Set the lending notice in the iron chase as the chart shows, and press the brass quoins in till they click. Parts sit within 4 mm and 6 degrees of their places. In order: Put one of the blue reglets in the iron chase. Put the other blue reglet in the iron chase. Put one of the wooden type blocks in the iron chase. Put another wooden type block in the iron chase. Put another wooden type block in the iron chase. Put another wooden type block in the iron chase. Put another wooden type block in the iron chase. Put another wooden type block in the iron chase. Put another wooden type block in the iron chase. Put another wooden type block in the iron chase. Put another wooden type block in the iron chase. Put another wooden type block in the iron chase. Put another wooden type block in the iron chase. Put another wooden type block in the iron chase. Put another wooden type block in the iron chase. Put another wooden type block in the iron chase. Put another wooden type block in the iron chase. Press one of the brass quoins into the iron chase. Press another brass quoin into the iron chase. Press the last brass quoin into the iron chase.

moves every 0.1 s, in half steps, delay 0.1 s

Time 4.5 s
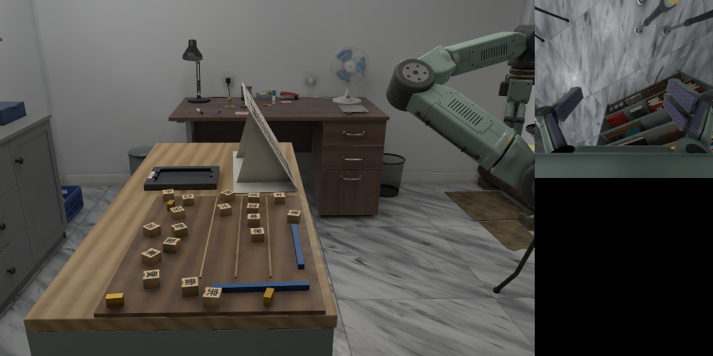C521 R662584548500600500453500412120e581548518

hold
R493498493
R485496483502502500500
R466492463504508503500
R448488443509514508500
R435484427512520510500
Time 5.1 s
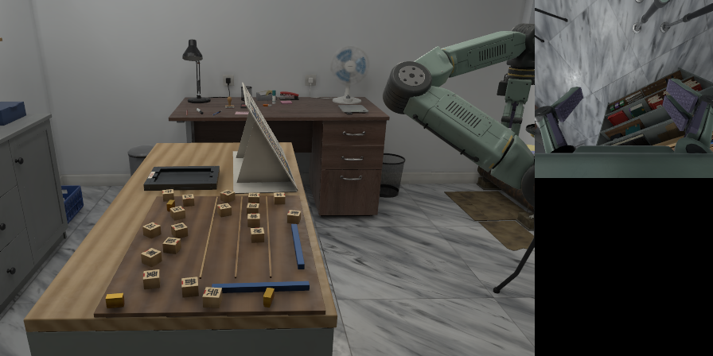C521 R656583541498600503449502414120e576549512

R430482419514524513500e454510418
R427482421512526514500e456502398
R426482419512526514500e459500374
R428482419512526514500e464506357
R428482419513526515500e472516346
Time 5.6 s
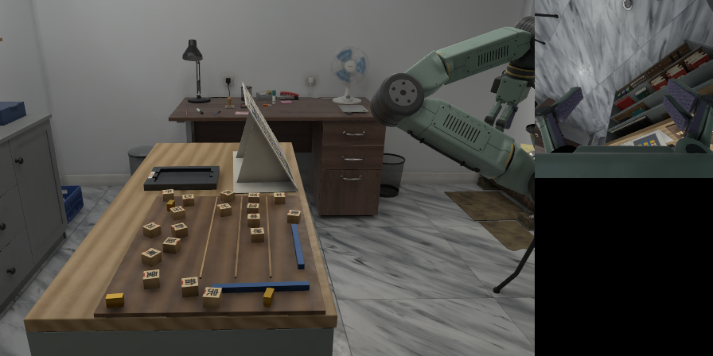C521 R638578521490598518431506428120e564552484

R426482417513526515500e480534339
R426482417512526514500e489550341
R428482419512526514500e503564344
R429482421512526514500e525572328
R428482419512526514500e553580308
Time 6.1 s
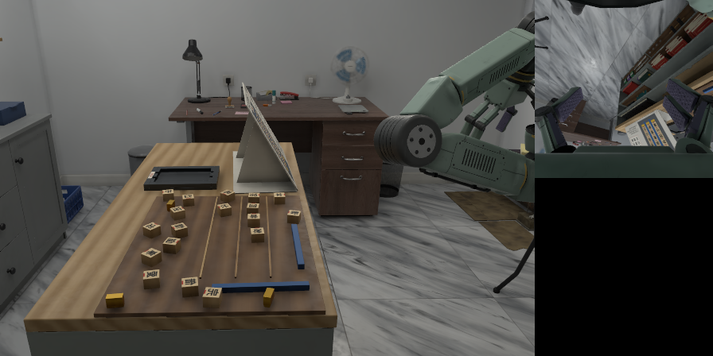C521 R619573500484593534415505448120e563567443

R428480417512526514500e577588309
R433482424512522512500e591584340
R440484432510520510500e591574377
R453488446507514507500e575552415
R468492463503506505500e556530443
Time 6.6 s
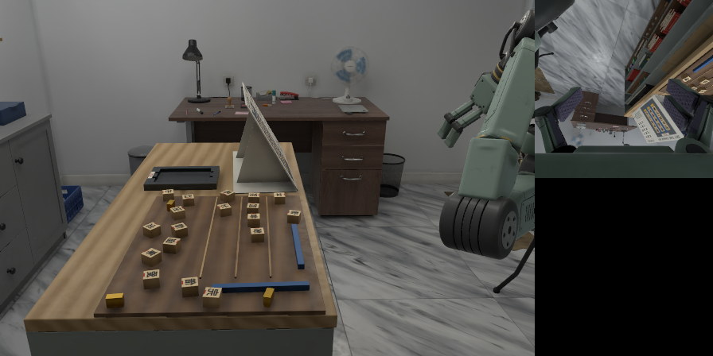C521 R603569481484587547406501465120e583587406

R483496481e530512471
R491498492e512500490
Re503494494
hold
hold
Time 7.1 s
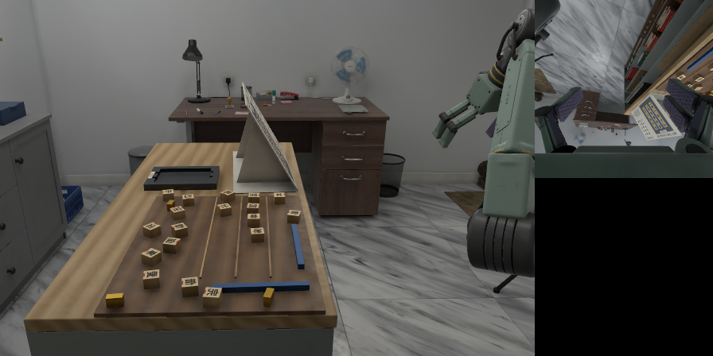C521 R600569479483587547406500466120e587588402

B501499501
B505496503
B510491507
B515486511
R500500502 B520481515
B525477518
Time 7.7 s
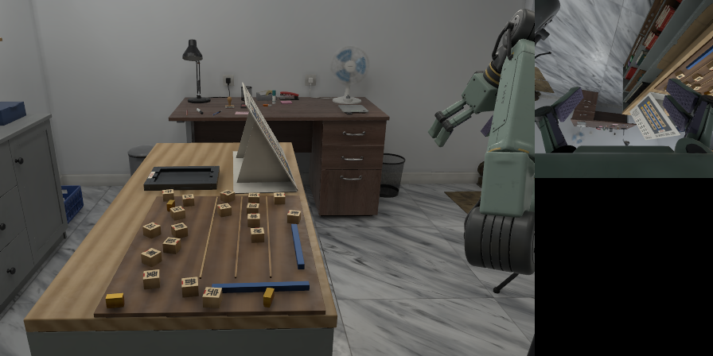C521 R597568482482587546407500463120e586588406

B529473521
B533470524
B537467527
B540464529
B543461530
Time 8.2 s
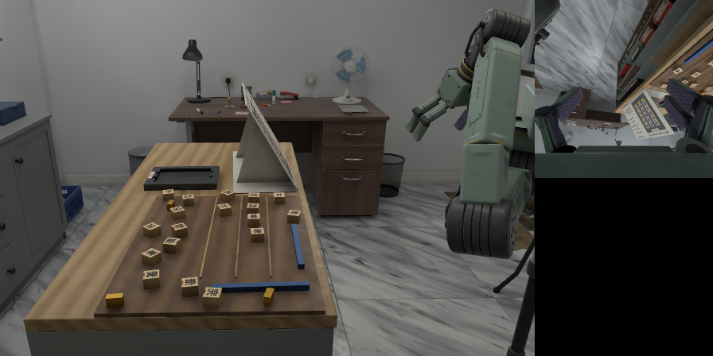C521 R587568495478587545410500456120e581588419

B545460532
B548458535
B549456536
B549456535
B549456535
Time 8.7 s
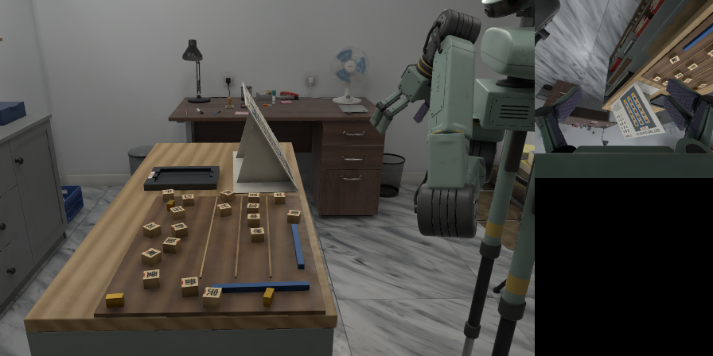C521 R569568512473587542416500445120e573588435

B549457535
B548457534
B547458533
B545460532
B542463531
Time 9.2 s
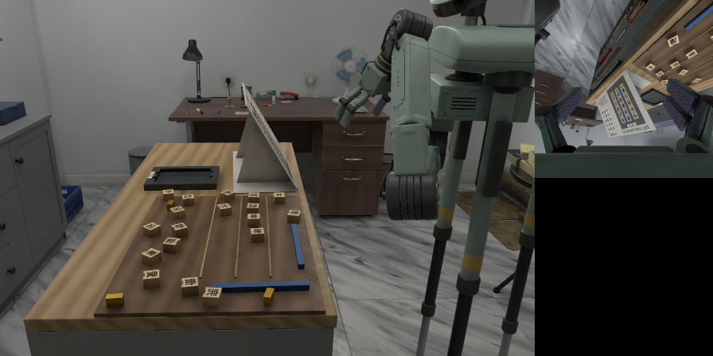C521 R549568527468587538424500435120e562588451

B538465529
B535468526
B532470523
B529474521
B524478518
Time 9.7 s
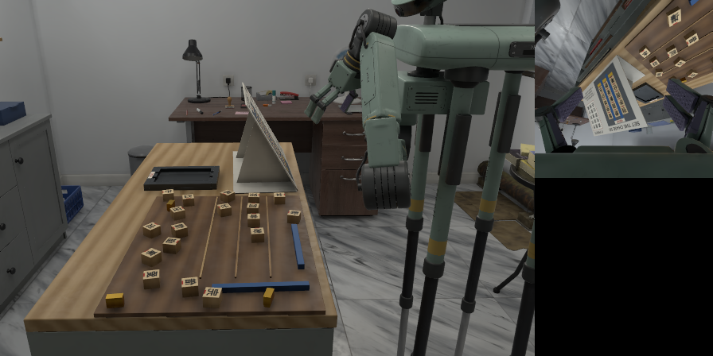C521 R532568536464587535430500428120e554588462

B519483514
B514487510
B509491506
hold
hold
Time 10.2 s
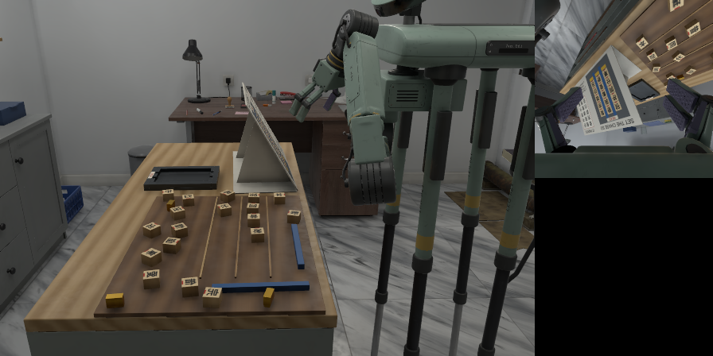C521 R525569540463587533433500425120e550588465

hold
hold
hold
hold
hold
R496510487500496500460e523510494
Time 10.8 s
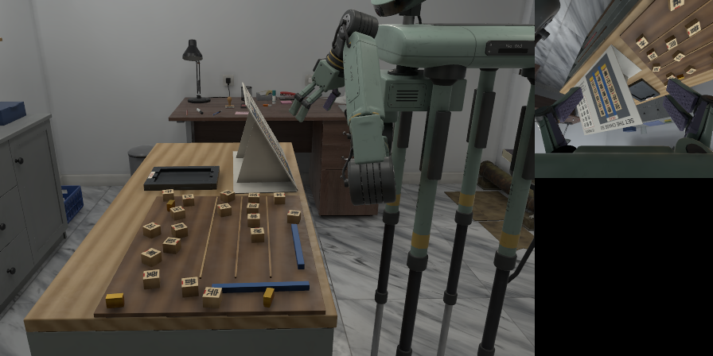C521 R525568539463587533433500425120e550588465

R495520473498490498460
R493526460497478495460e565516488
R493528460495466493460
R493528462495462493460e613486495
R493526462495460493460e634472501
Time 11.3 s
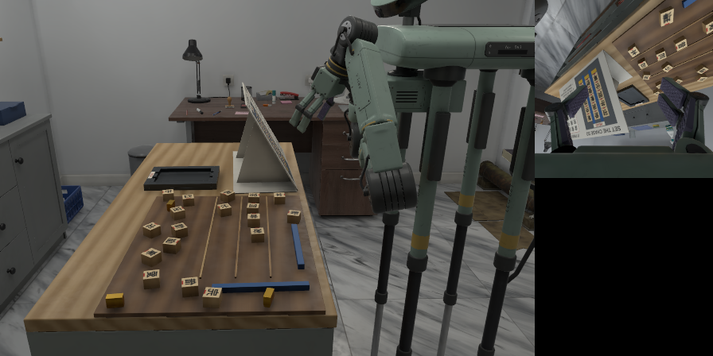C521 R524574532461589524448501415098e567590463

R493526460495460493460e637466510
R495524462497460493460e616462520
R493526464497460493460e613456528
R495524462498460491462e602448534
R495526462498460491500e572460528
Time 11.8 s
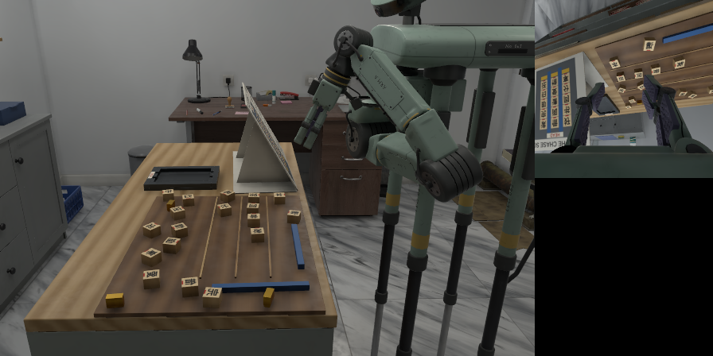C521 R522581522462592508481500402052e597579468

R495526464500460492500e548468523
R493526464500460492500e543466522
R495524462500460492500e524478513
R495524462500462492500
R493526464501462492500
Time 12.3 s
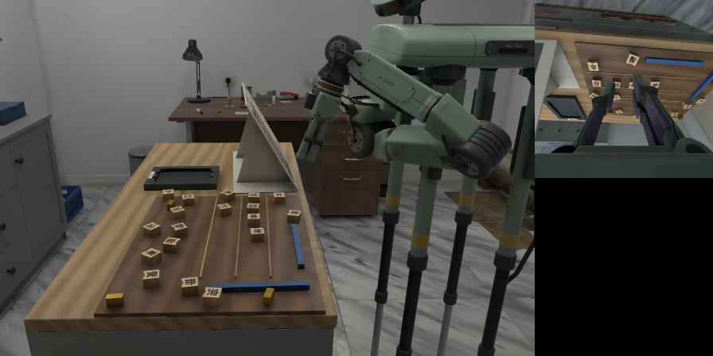C521 R520588512470595495517500401028e606573473

R495526464501460492500e498494500
R495526464501460492500
R495524464503462493500
R495524464503462493500
R495524464503460494500e498492502
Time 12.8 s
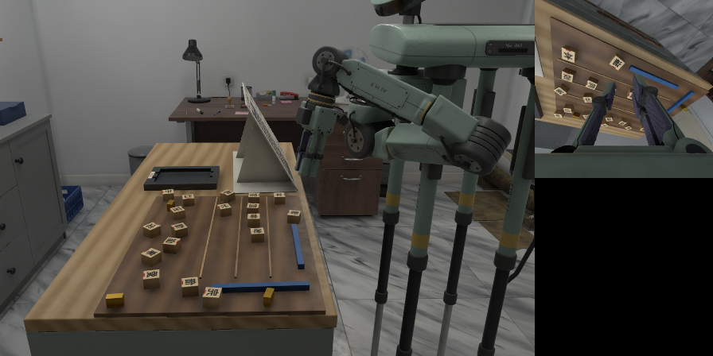C521 R519594503480597489549501413028e606570473

R495526464503460493500e493498497
R494526466505460493500e492494499
R494526466505460495500e502476509
R495526464507460495500e508472512
R495524464507460495500
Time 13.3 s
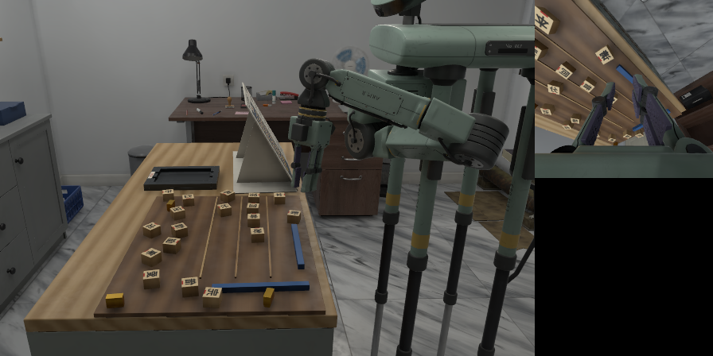C521 R517601494490599488577500436028e605566474

R493524464507462495500
R494524466507462497500
R494526466507462497500e499486504
R494526466507460497500e501478506
R494526466507460497500e497486504
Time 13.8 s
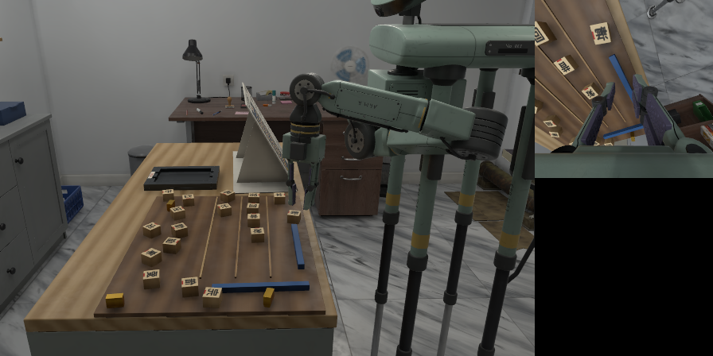C521 R515608485498600493594500467028e604563475

R494528466508462500500e498500500
R493532464508462500500
R493534464506466499500
R493534472504478501500
R495530481502488500500
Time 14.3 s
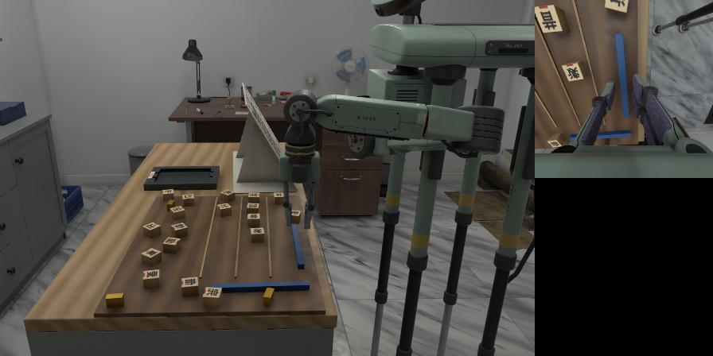C521 R514616476500600500600500499028e603565474

R500518492
R500506498
hold
hold
hold
R500512498
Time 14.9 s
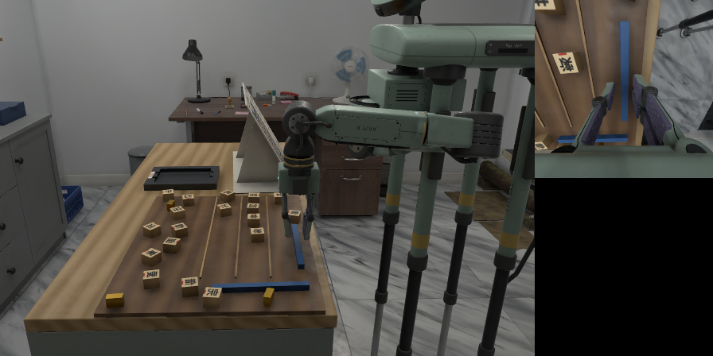C521 R513619474500600500600500502028e603566473

R502522498
R502530498
R502526500500500500480
R500518500
hold
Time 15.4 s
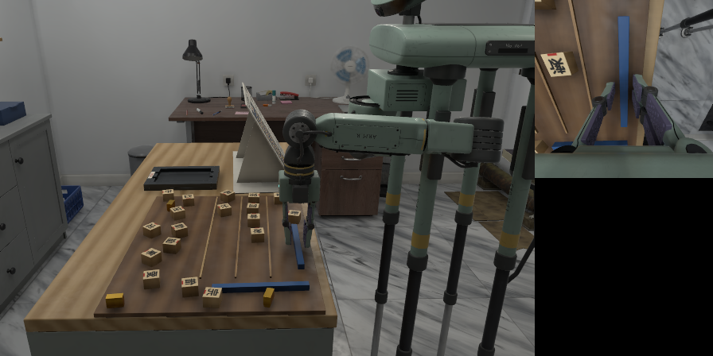C521 R514625474500600500600500502027e604569473

hold
R500500500
hold
hold
hold
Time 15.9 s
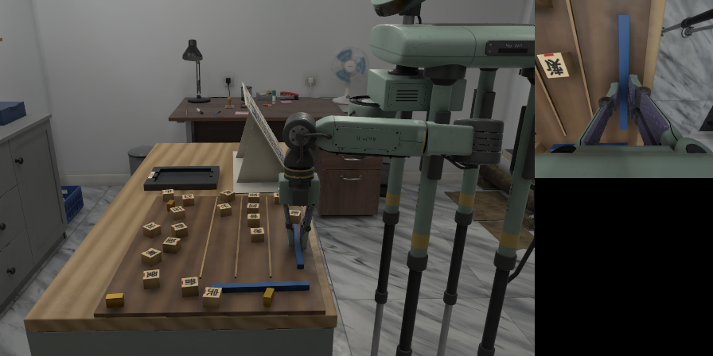C521 R514625474500600500600500502013e604569473

hold
R500486500
R497468504500498500500
R484452521500494500500
R465448544500488500500
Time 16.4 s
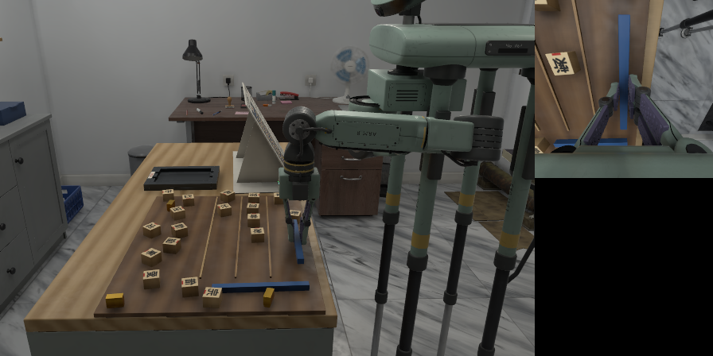C521 R512620475500600500600500504013e602566473

R449462564500478502500
R441480576499468504500
R438496582499464504500
R436500581499462504500e426490484
R433500583499462504500e414502482
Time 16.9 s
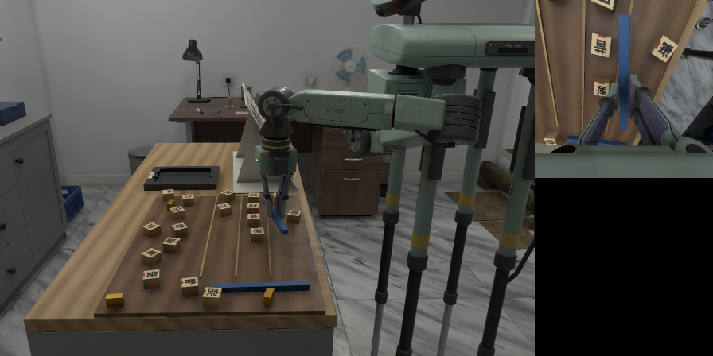C521 R498614495498600499595502531013e586557471

R436500579501462504500e410514483
R436500581499462504500e406498492
R436500581499462504500e398500499
R435500583497460504500e393498506
R436500579497462506500e395496515
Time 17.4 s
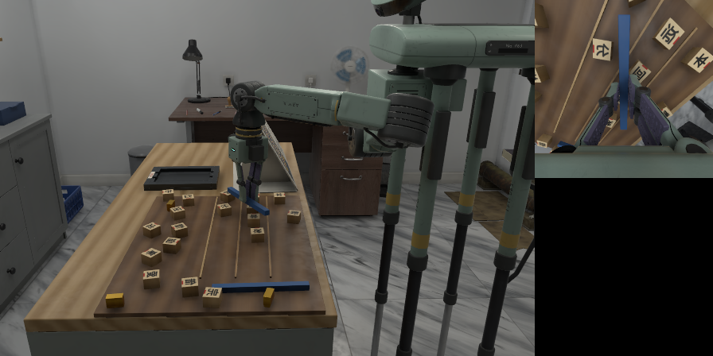C521 R481614516497600496579505561013e559557470

R436500579497462506500e393504518
R436500581499462504500e393500529
R435500583499462504500e389506536
R436498581497462504500e392506545
R438500582497462504500e399500552
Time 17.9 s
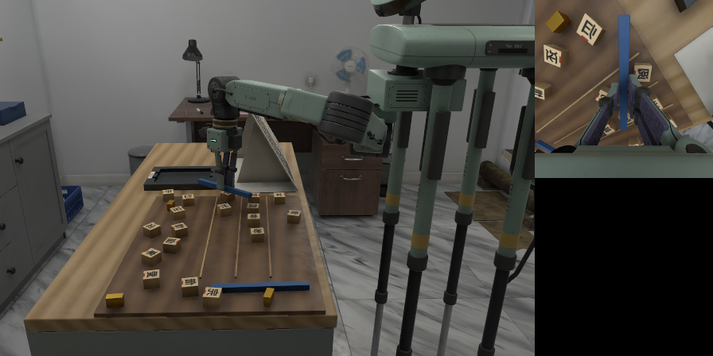C521 R464614537496600492554509584013e531558478

R438502580497462504500
R438500582496462501500
R438498582496462501500
R436498581497462504500
R436500581497460504500
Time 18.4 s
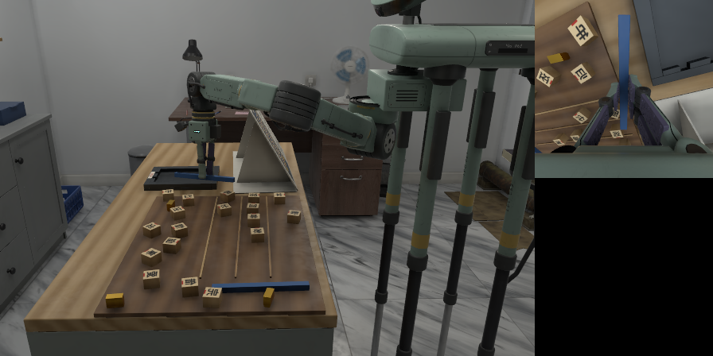C521 R448614558499599488522512597013e508554497

R438502580498462502500
R438504580496464501500
R441514572496474501500
R449522564498486502500
R468528541
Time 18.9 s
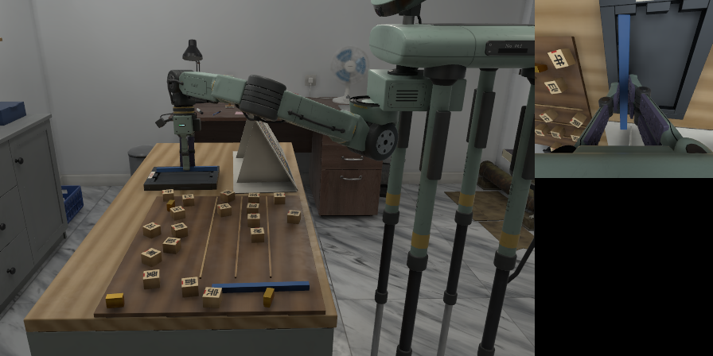C521 R433617578503599484496516599013e492556520

R485528515
R496518501500500502500
hold
hold
hold
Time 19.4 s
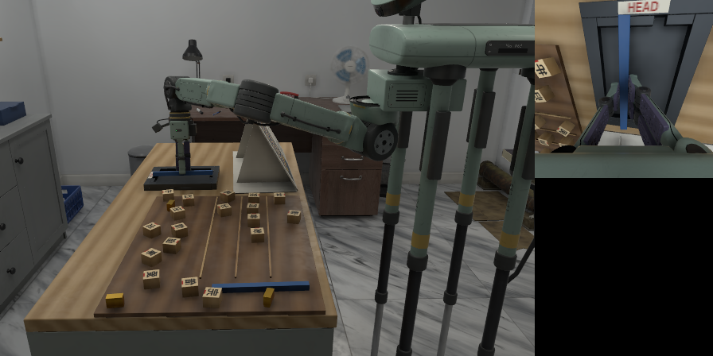C521 R431621580502599484495516599013e490558522

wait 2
R500504498
R499510496
R497510495500500502500
R496506499
R498502502
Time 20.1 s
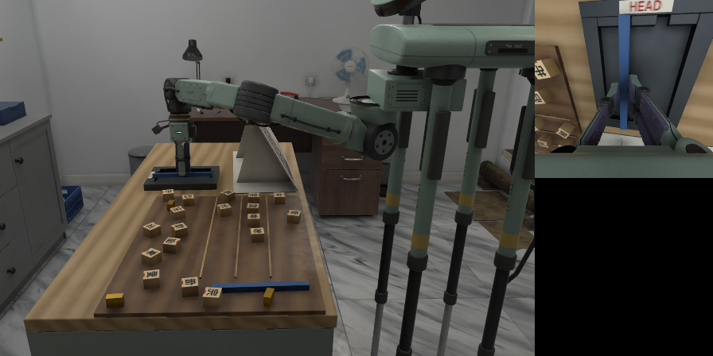C521 R430622579501599484495516599013e490559522

R499502504504500501500
R500506500514500503500
R501510496522500502500
R501514494522500500500
R501514496516500499500
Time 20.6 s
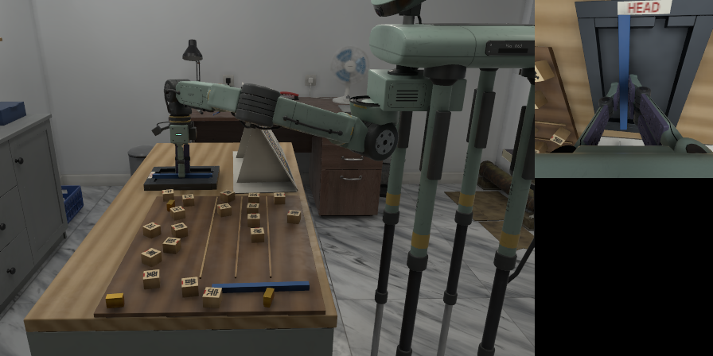C521 R430624579500600494495506600013e492562515

R500508498508500500500
hold
R500500500
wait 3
R500500500500500500510
R500500500500500500507
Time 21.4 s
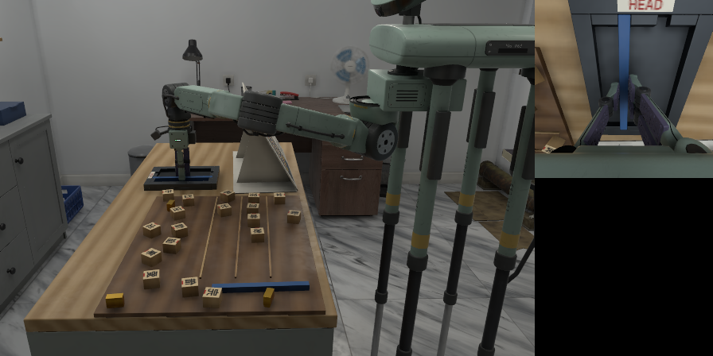C521 R430626579500600500495500600013e492563513

hold
hold
R500492500
R500478500
R507460487
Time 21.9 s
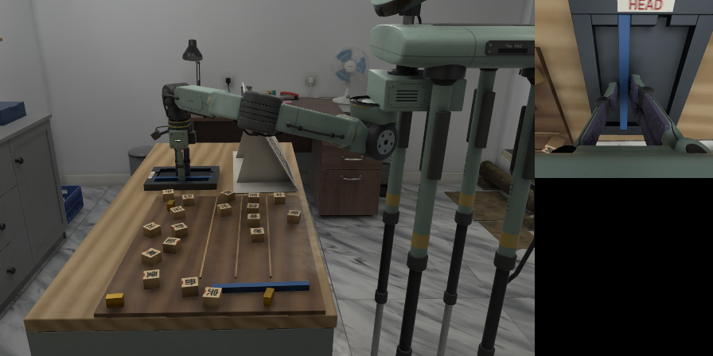C521 R430624579500600500495500600020e493562513

R515446462
R527450434500500500508
R535468411
R542490398
R542500398
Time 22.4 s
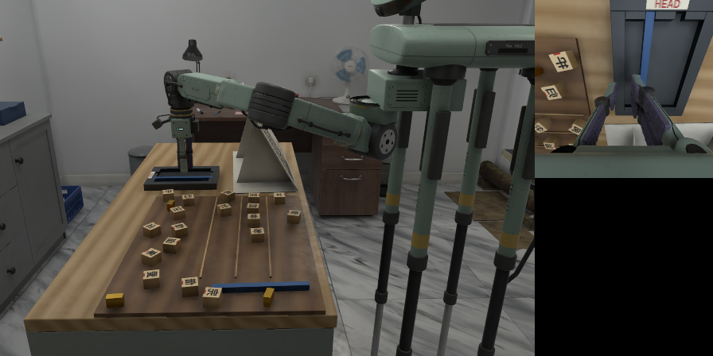C521 R436614564499600500495500600028e504557500

R542502394
R542502394
R542502394
R544502396e574512441
R544502396
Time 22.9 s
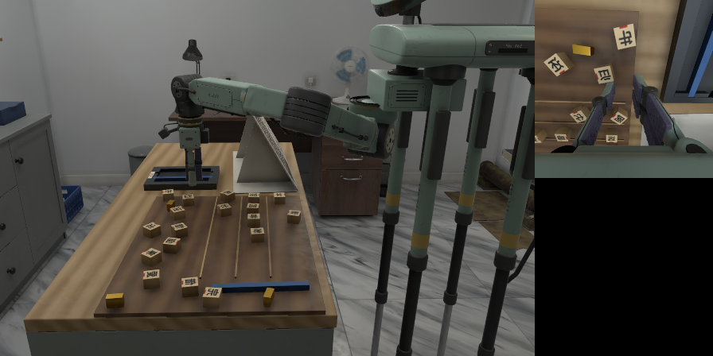C521 R447614537499600500495500600028e523558483

R542502394
R542500396
R542500396
R542502398
R542502398500498500500
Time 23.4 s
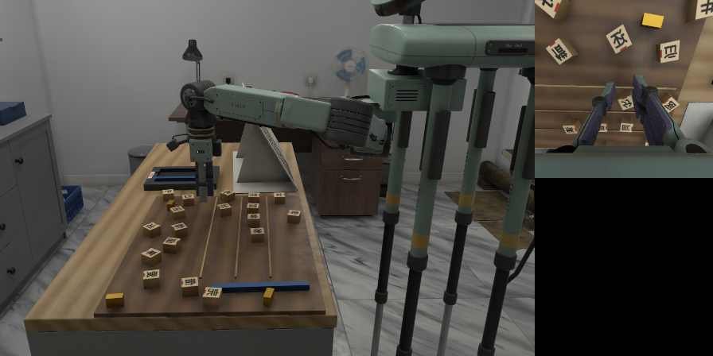C521 R459615510499600500495500600028e543560472

R542502398
R542500398
R542502398
R542502396
R542502394
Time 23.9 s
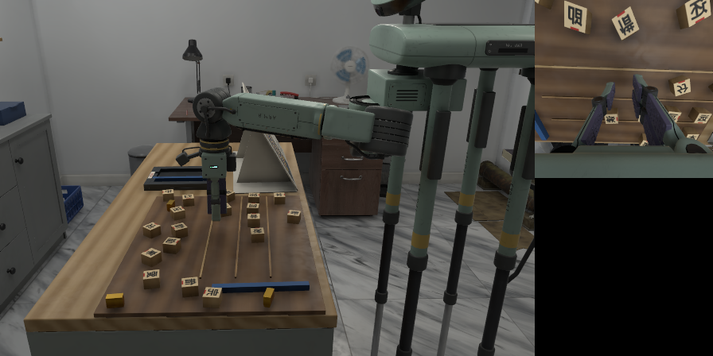C521 R469615483499600500494500600028e560564467

R542500396
R542502396
R544502396
R544502396
R542500394
